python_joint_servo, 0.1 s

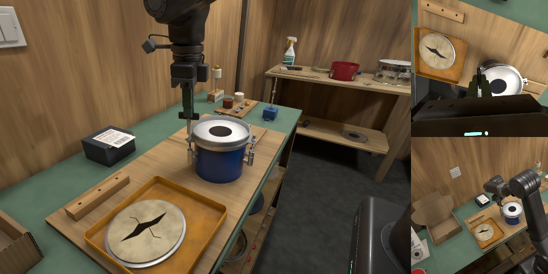R joints -8 35 80 0 65 163, 577 11 1023, 0 0 -100, 43 -90 0, 7. Torso joints 482. Base. Camera 269 395 1230, 48 -72 -49, -82 -57 2
arm.servo_j([-0.147, 0.612, 1.391, 0.001, 1.139, 2.839])
arm.gripper.move(0.007)
torso.move(0.482)
base.move(0.000, 0.000, 0.000)

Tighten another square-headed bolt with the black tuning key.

arm.servo_j([-0.145, 0.609, 1.390, 0.004, 1.142, 2.443])
arm.gripper.move(0.001)
